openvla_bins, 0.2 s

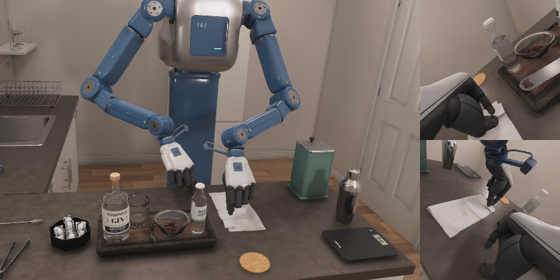R -106 198 1565, 4 91 41, 55 32 -77, 18, tips 21 38 177, 30 94 178, 1 62 105, -15 57 94, -30 56 85. L 77 260 1422, -6 95 32, -14 -32 94, 0, tips 21 -55 177, 23 -81 178, 9 -62 105, -14 -57 94, -30 -55 85. Camera 797, 7 -93 -35

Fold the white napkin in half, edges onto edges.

128 128 128 128 128 128 34 128 128 128 128 128 128 128 128 128 128 128 128 128 128 128 128 128 128 128 128 128 0 128 127 128 128 130 128 128 128 128 128 128 128 128 128 128
